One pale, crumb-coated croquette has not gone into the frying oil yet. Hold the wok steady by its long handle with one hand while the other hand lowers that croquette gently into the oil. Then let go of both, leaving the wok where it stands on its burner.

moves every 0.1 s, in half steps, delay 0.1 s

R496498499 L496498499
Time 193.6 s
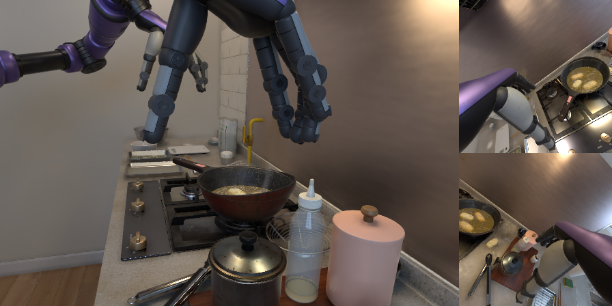C515 R498518352500600500596500528168t526482716i537682718m507683719r478684713l451681680e431497237 L451509509500600500404500472168t526519716i537318718m507317719r478316713l451319680e343481585

Ri499500500m500497500
R498498499i496500500m500466497r500482502l500496502
Ri493500499m501423474r501428488l503461511
Ri492500499m503408433r503398448l510407492
Ri494501499m503437427r504417408l513397443
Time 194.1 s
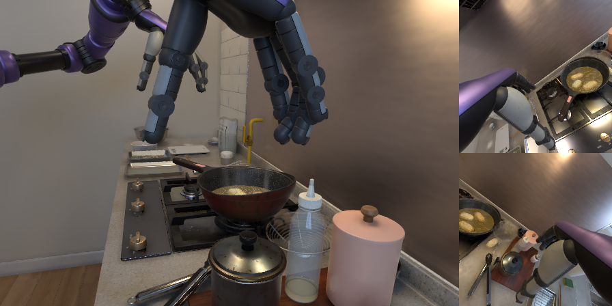C515 R498518352500600500596500528153t526482716i532682718m507639712r478652713l452667686e431497237 L451509509500600500404500472168t526519716i537318718m507317719r478316713l451319680e343481585

Rm503476450r504464428l508438421
Ri499500500m501494482l502485441
Rm501498489l500501479
Rm500500492r500500496l502499495
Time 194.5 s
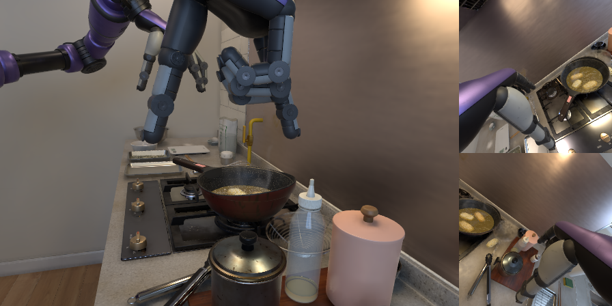C515 R498517352500600500596500527122t526481716i527683717m511576638r483569624l463566613e431497237 L451509509500600500404500472168t526519716i537318718m507317719r478316713l451319680e343481585

R496500501t500504501i500489502r500501493l501502495 L498500499t500496501i500504501m500504500r500504500l500503502
R492508510503506499500t500512501i500481502 L499508497498496499500t500489501i500512501m500512500r500512500l500509505
R490518524505514498500t500512501i500484501 L501518496497494497500t500488501i500514501m500512500r500512500
R488532536508522496500t500513500i500488500 L504526493497492497500t500487500i500511500m500512500r500512500l500507504
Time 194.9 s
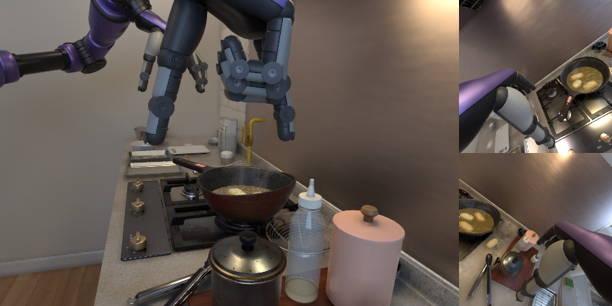C515 R498518353500600500597500526110t526487717i527670719m511576630r483570617l463568605e431497237 L452509509500600499404500471163t527513717i537324720m507322719r478322713l451323682e343482585

R485540544508526494500t500512500i500487500 L506530494497490497500t499488500i500511500m500512500r500512500l501509504
R483546549509528492500t500513500i500487500 L507536492494488498500t500488500i500510500m500512500r500512500l501510504
R481548555511530493500t500513500i500488500 L510540491495488496500t500487500i500510500m500512500r500512500l500511504
R481550557510532495500t500512500i500487500 L510544491495486496500t500488500i500510500m500512500r500512500l500512503
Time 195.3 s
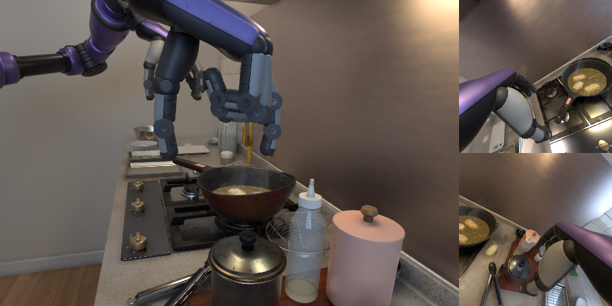C515 R496527362505600507600494507084t527504718i527652719m511576630r483570616l463569604e435501242 L454516507503600496407501463130t526496718i537341720m507339719r478339713l452337688e344485585

R483552557510532497500t500512500i500488500e539530570 L510548489493484496500t500489500i500510500m500512500r500512500l499512501
R484552558510530497500t500511500i500488500e536516574 L513552487493484496500t500490500i500511500m500512500r500512500l499506499e518530489
R484552558508530494500t500511500i500488500e535500571 L513554487493484496500t500491500i500510500m500505500r500505500
R484552558508530494500t500510500i500488500e532480572 L510550489493484496500t500495500i500502500r500504500l499500499
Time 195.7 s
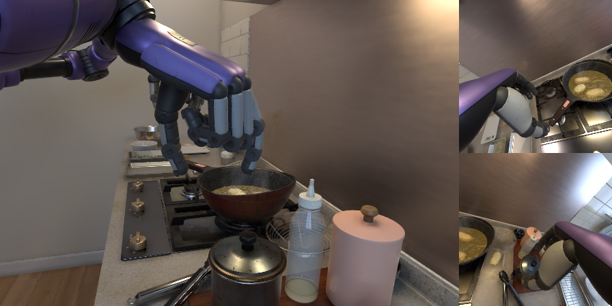C515 R493538375512598514598490481060t527520718i527636719m511576630r483570616l463569604e441506254 L457527505506599492412502453101t526482718i537354720m507355719r478354713l452355692e346491585

R485554556510530497500t500510500i500495500e530472574 L508550488495486496500t500499500i500502500m500503500r500503500
R489550557510530495500t500510500i500495500e529472582 L510544489495486496500t500497500i500503500m500502500l500502500
R488552555510530497500t499510500e528474586 L508544488495486496500t500487499i500509499m500504499r500502500
R489552557510530497500t500501500r500500499e525470593 L510542491495486496500t500497500i500501500m500501500
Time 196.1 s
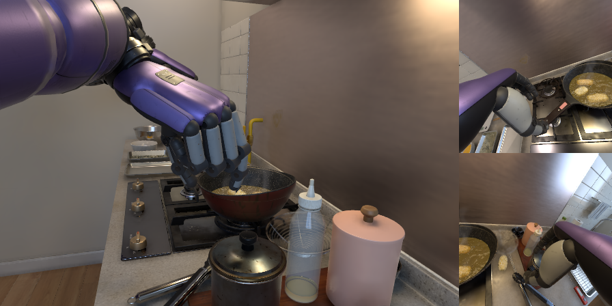C515 R492550387521596518589488457042t527533718i527626719m511576629r483570616l463569604e447500269 L460538502510599489418502442091t526476718i536359720m507359719r478359713l452356691e349496583

R489552557510530497500t501509499i501487498m500500497r500501496l500500497e522472596 L509540492495488496500t500503500m500502500
R488550555510530495500t500504500i499498500m500500501r500500499l500499500e518474601 L507536492495488496500i500497500
R488548553510530497500t500513499i500492499m500500497r500501497l500500498e514474600 L506534489494490498500e513520492
R490542549510526497500t499499501i498506501m500500502r500500502l500500502e508470594 L508530490495490496500e517528489
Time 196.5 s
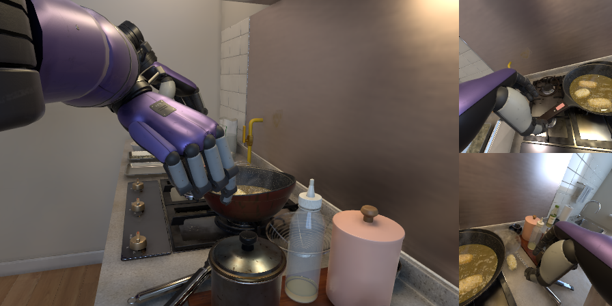C515 R491562400530593520576489436029t527542717i528617719m511576628r483570614l463568603e452493289 L463547501514598486425502434087t526474717i537361720m507361719r478360713l452357691e351501582

R491538544507524498500i499504500e505490584 L504528493497490497500e520532486
R492536537507520498500l501500502e506522574 L503528492496492499500e517530489
R495530534507518498500t500498500e502534562 L504522493496492499500
R492528529504514499500 L504522493498492499500
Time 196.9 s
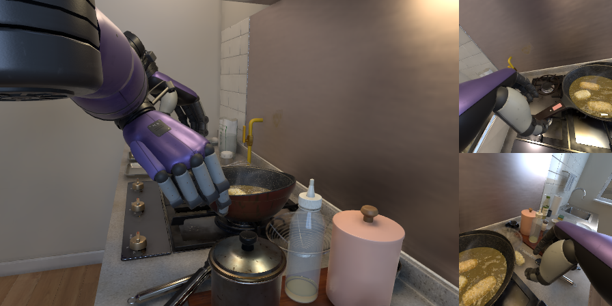C515 R490571410538590520561491421032t526541718i527622719m511576630r483570616l462568604e453490307 L465554499518597483430501429088t526475717i536361719m507361719r478360713l452357691e353505581

R492520523505510498500 L502516494499494497500
R494510513503506499500 L499508496
hold
hold
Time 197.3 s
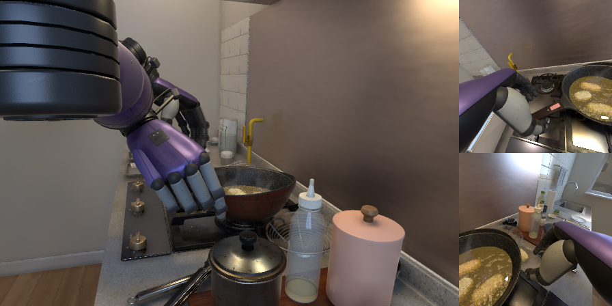C515 R489576414541590518553493416032t526541718i527623719m511576630r483570616l463568605e454495316 L466558498519597483433500426088t526475717i536361719m507361719r478360713l452357691e354508580

R498498499502498501500 L498498499
hold
hold
L496498499
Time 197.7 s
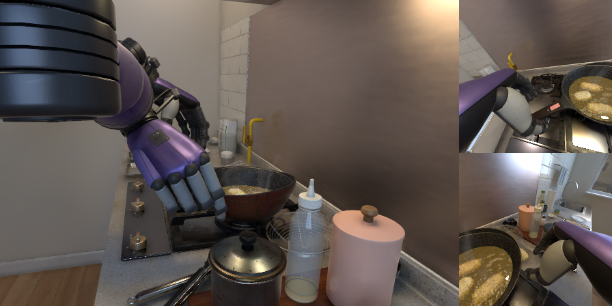C515 R489576415540590519554494416032t526541718i527623719m511576630r483570616l463568605e454495316 L466558498519597483433500426088t526475717i536361719m507361719r478360713l452357691e354508580

R494496498 L494496498
hold
hold
hold
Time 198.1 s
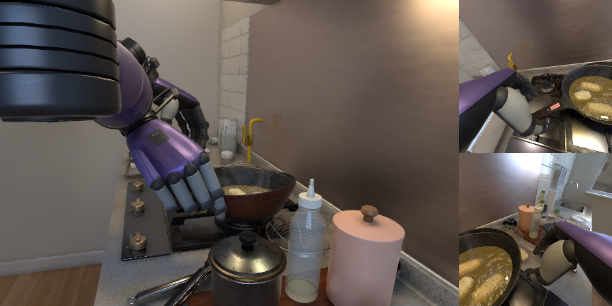C515 R489576414540589519554494416032t526541718i527623719m511576630r483570616l463568605e454495315 L466558498519597483433500426088t526475717i536361719m507361719r478360713l452357691e354508580

R510512497 L499514497t500496500i500504500m500504500r500504500l500503500
R523524495500498500500 L497532497t500495500i500505500m500505500r500505500
R532534492 L497544497t500495500i500505500m500505500r500505500l500503500
R535534491500498500500 L498542499t500496500i500505500m500505500r500505500l500504500
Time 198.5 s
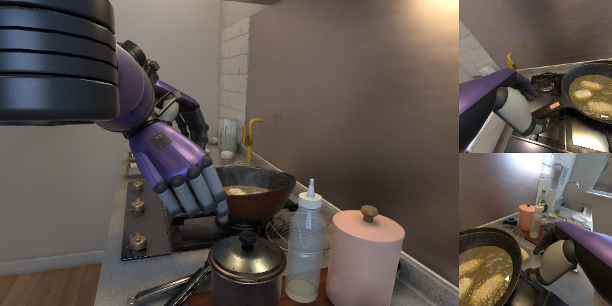C515 R492578414540590519554493416032t526540718i527623719m511576630r483570616l463568605e454497315 L465561498519597483433500426082t527472717i536364719m507365719r478363713l452359691e354510580

R530532491500498500500e500518494 L496536499t500496500i500505500m500505500r500505500e504522495
R528530493e501516496 L496530499i500505500m500504500r500505500l500504500e501518498
R528526493 L496524499t500497500i500505500m500504500r500505500l500504500
R526526492 L498520499t500496500i500505500m500504500r500505500l500504500
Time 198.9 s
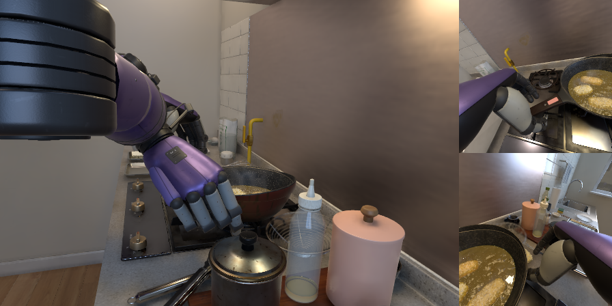C515 R499586412539590519555493417032t526540718i527623719m511576630r483570616l463568605e454499313 L466570498519597483433500426071t527468717i536371719m507371719r478369713l452363691e353513580

R524524491 Li500505500m500504500r500505500l500504500
R522522493 L496500499t499496500i500505500m500504500r500505500l500504500
R519518494 Lt499496500i500505500m500504500r500505500l500504500
R518518496 Lt500496500i500505500m500504500r500505500l500504500
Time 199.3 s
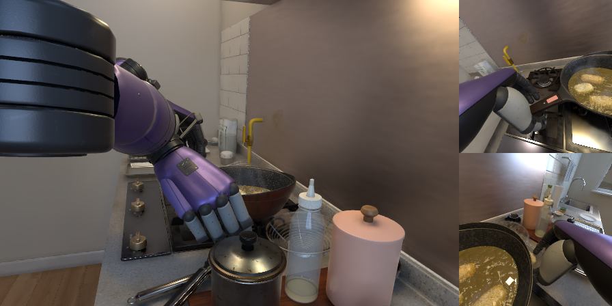C515 R505592411539590519555493417032t526540718i527623719m511576630r483570616l463568605e454502311 L466573498519597483433500426061t527464718i536377719m507376719r478376713l452369691e353515580

R516516495 Lt500496500i500505500m500504500r500505500l500504500
R515514494 Lt500496500i500505500m500504500r500505500l500504500
R512510496e500508506 Lt500496500i500505500m500504500r500505500l500504500
R510508497 Lt500496500i500505500m500504500r500505500l500505500
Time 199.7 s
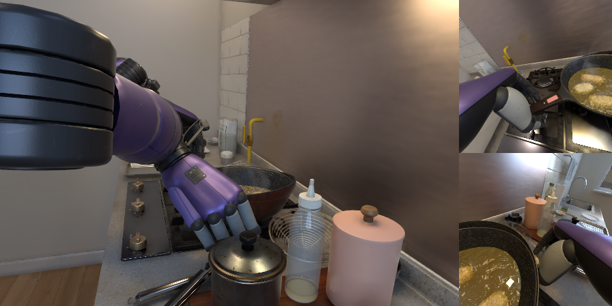C515 R510596410539590519555493417032t526541718i527622719m511576630r483570616l463568605e454505310 L465573498519597483433500426050t526459718i536384719m507381719r478383713l452374691e353515580

R507506498 Lt500495500i500501500m500504500r500505500l500505500
R507506498 Lt500495500i500499500m500504500r500505500l500505500
R503506497i499503501 Lt500495500m500504500r500505500l500505500
Lt500495500m499504500r500505500l500506500
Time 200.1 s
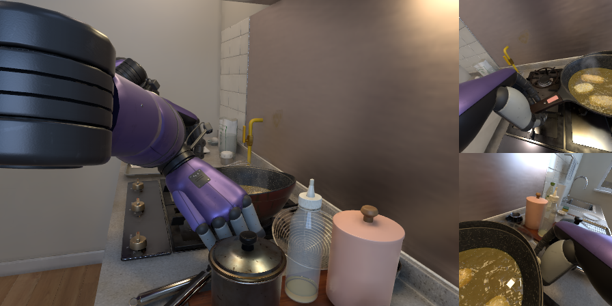C515 R512597410540590519555493417031t526541718i527621719m511576630r483570616l463568605e454504310 L465572498519597483433500426041t527453718i536386720m508386719r479389713l452380691e353515580

Ri499504501 Lt500495500m499504500r500499500l500506500
Lt499500500m500504500r500498500l500506500
Ri499504501 Lt500497499i500502500m501500500r500501499l500503500
Lt500491498i500505499m500501499r500502499
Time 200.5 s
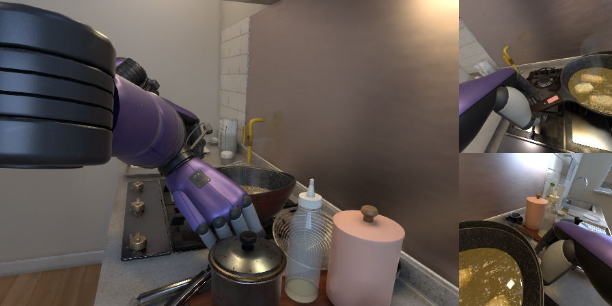C515 R512597410540590519555493417031t526541718i527622719m511576630r483570616l463568605e454504311 L465572498519597483433500426036t527450718i536385720m507390719r478390713l452388691e353515580

Rt500506500i499495500 Lt501484496i500508498m500503498
Ri500494500 Lt501483496i500507498m500504498r500501500
Rt500506500i500493500 Li500507498m500505498l500501500
Rt500505500i500493500
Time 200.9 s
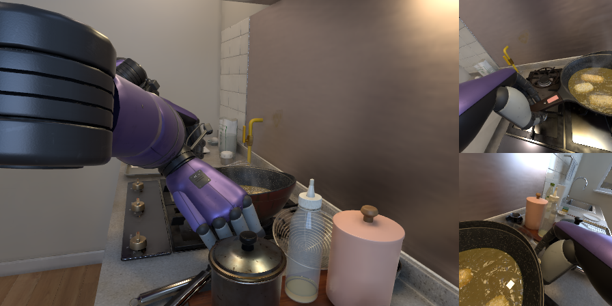C515 R512597409540590518555492417025t526545718i526618720m511576630r483570616l463568605e454504311 L465573498519597483433500426032t527447717i537388719m507389719r478391712l452389691e353515580

Rt500504500i500493500 Lr500503499
Rt500505500i500492499
Rt500506500i500491499
Rt500507499i500496499
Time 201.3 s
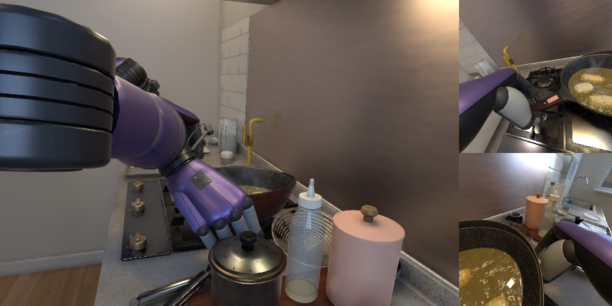C515 R512598409540590519555493417019t526549718i527613720m511576630r483570616l463568605e454505310 L465573498519597483433500426032t527447717i537388719m507390719r478391713l452390691e353515580

Rt500504499i500495499
Rt501508498i501491498m500500496r500501496l500500497
Rm500499494r500500495l501500495
Rm500499494r500500495
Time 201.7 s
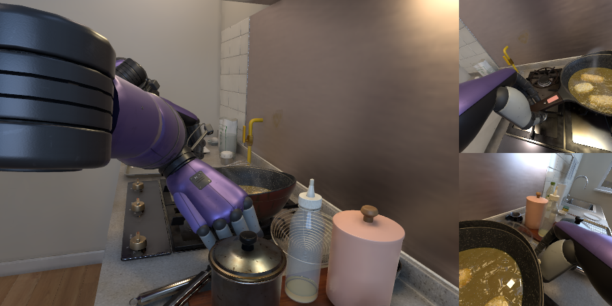C515 R512598409540590519555493417016t526551718i527610720m511576629r483571615l463569604e454505310 L465573498519597483433500426032t527447717i537388719m507390719r478391712l452390691e353515580

Rm500500494r500500495l501501496
Rm500500494r500501495l501501496
Rm500500495r500501495l500501496
R493494502m500501496r499501496l500501497
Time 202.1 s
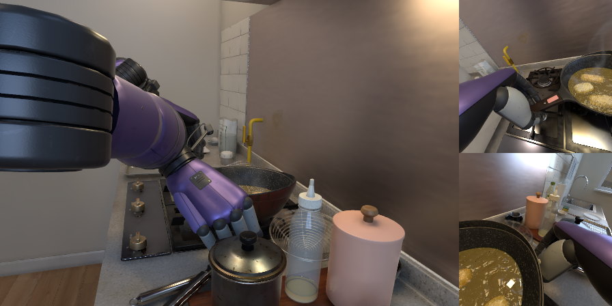C515 R512598409540590519555493417014t526552718i527608720m511576621r483571608l463570597e454505310 L465573498519597483433500426032t527447717i537388719m507390719r478391712l452390691e353515580

R484486503r499502497l500501498
R473474504m500501498r499502498
R467464504
R466448499l501500499e500484506
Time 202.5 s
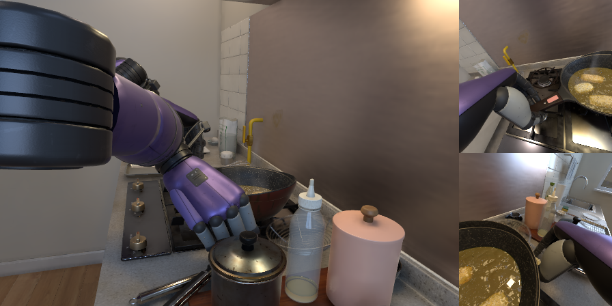C515 R509595410540590519555494417014t526552718i527607720m512577617r483572604l462571594e454504310 L465573498519597483433500426032t527447717i537388719m507390719r478391712l452390691e353515580

R471434492e499470496
R479424487499500502500e499464491
R487420483e498464487
R490422486
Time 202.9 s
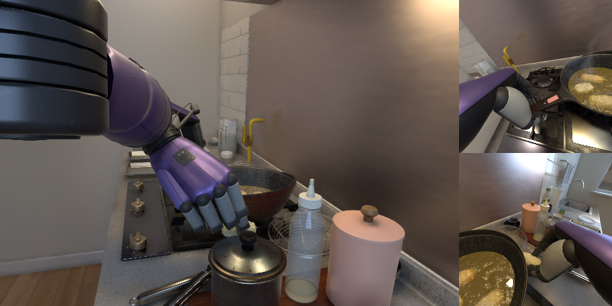C515 R503582409540589520555494417014t526552718i527607720m512577616r482573603l462571594e454497308 L465573498519597483433500426032t527447717i537388719m507390719r478391712l452390691e353515580

R494424492
R495432496
R498438499e497476508
R500446500e497476508
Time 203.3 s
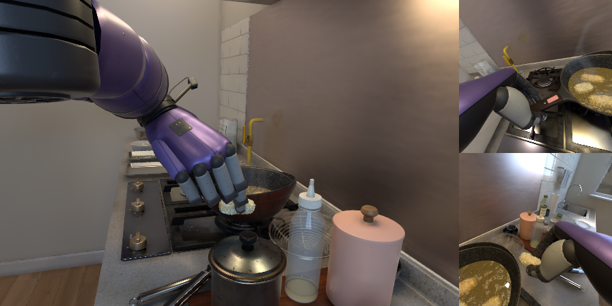C515 R502567407539590520556494417014t526552718i527607720m512577616r482573603l462571594e453489304 L465573498519597483433500426032t527447717i537388719m507390719r478391712l452390691e352515580

R499450502e496470511
R496464501e496472511
hold
R496496499
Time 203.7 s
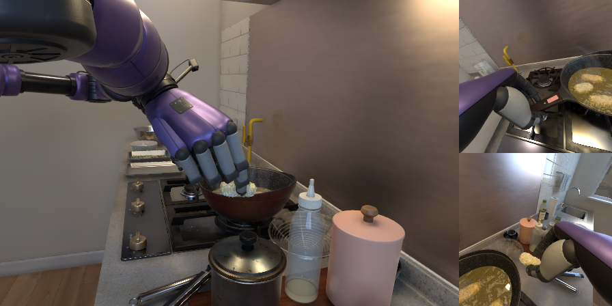C515 R502557407539590520555494417014t526552718i527607720m512577616r482573603l462571594e452481304 L465573498519597483433500426032t527447717i537388719m507390719r478391712l452390691e353515580

hold
hold
hold
hold
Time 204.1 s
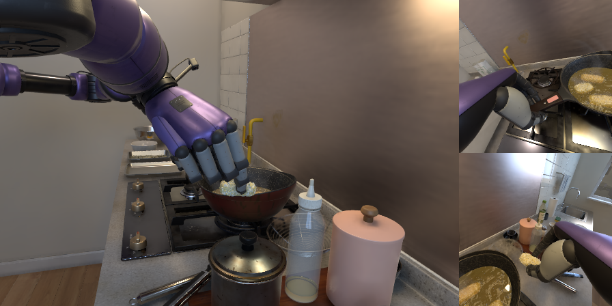C515 R502557407539590519555494417014t526552718i527607720m512577616r482573603l462571594e452481305 L465573498519597483433500426032t527447717i537388719m507390719r478391712l452390691e352515580

hold
hold
hold
hold
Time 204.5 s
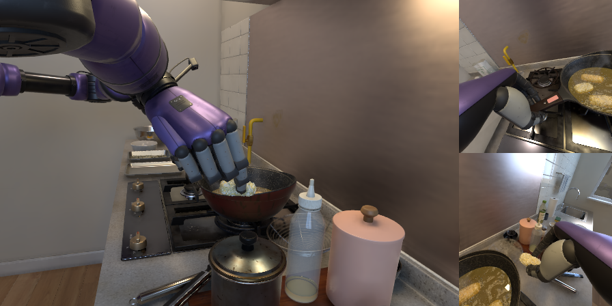C515 R502557407539590519555494417013t526552718i527607720m512577616r482573603l462571594e452481305 L465573498519597483433500426032t527447717i537388719m507390719r478391712l452390691e352515580

hold
hold
hold
hold
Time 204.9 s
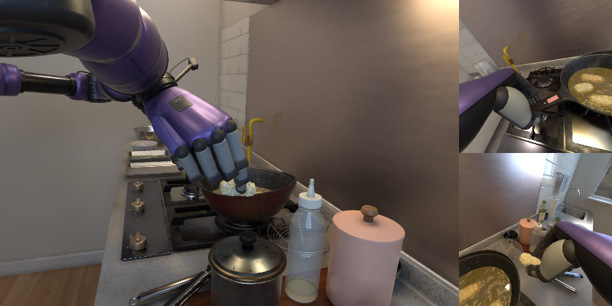C515 R502557407539590519555494417013t526552718i527607720m512577616r482573603l462571594e452481305 L465573498519597483433500426032t527447717i537388719m507390719r478391712l452390691e353515580

hold
hold
hold
hold
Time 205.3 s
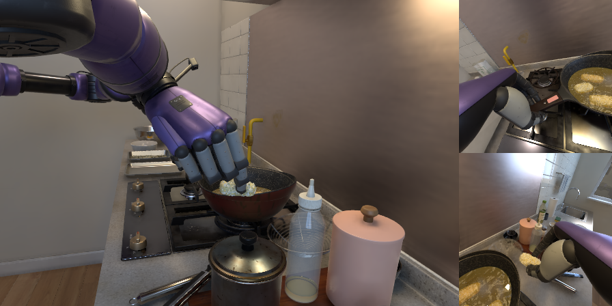C515 R502557407539590519555494417013t526552718i527607720m512577616r482573603l462571594e452481305 L465573498519597483433500426032t527447717i537388719m507390719r478391712l452390691e353515580

hold
hold
hold
hold
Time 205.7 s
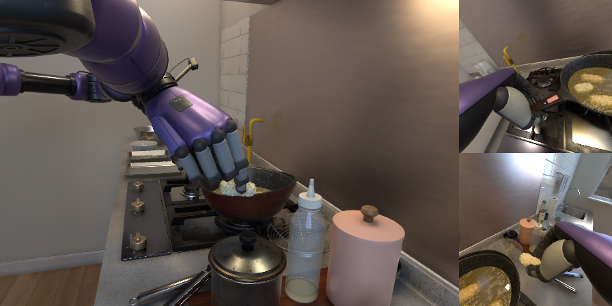C515 R502557407539590519555494417013t526552718i527607720m512577616r482573603l462571594e452481305 L465573498519597483433500426032t527447717i537388719m507390719r478391712l452390691e353515580

hold
hold
hold
hold
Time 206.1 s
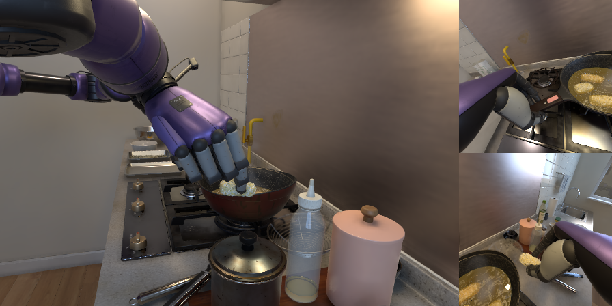C515 R502557407539590519555494417013t526553718i527607720m512577616r482573603l462571594e452481305 L465573498519597483433500426032t527447717i537388719m507390719r478391712l452390691e353515580

hold
hold
R502484513496496505500e496478524
R510470527490492509500e490448543
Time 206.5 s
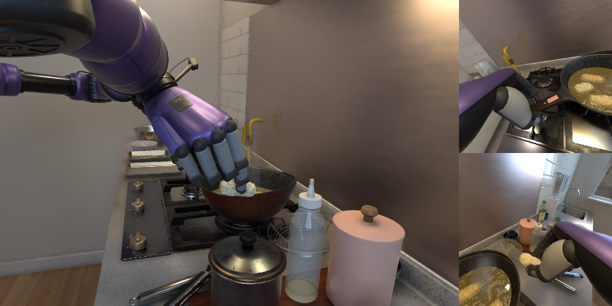C515 R502557407539590519555494417013t526553718i527607720m512577616r482573603l462571594e452481305 L465573498519597483433500426032t527447717i537388719m507390719r478391712l452390691e353515580

R512462538487490514500e485436556
R514468541486490516500e485448563 L498498499
R517478544486488516500e489474570
R519488549485486518500e494500574
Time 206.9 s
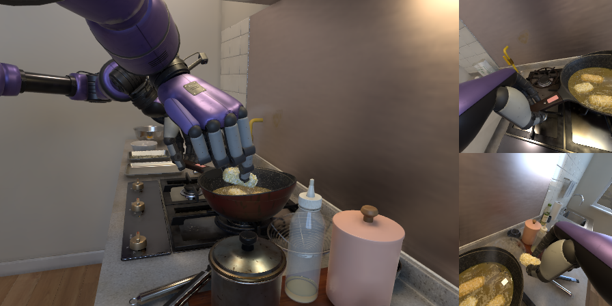C515 R505552414529595513561492421013t526553718i527607720m512577616r482573603l462571594e449467314 L465573498519597483433500426032t527447717i537388719m507390719r478391712l452390691e353515580

R520496551485486518500e496514581
R520502553483486518500
R518506553487486514500
R519508551487486513500
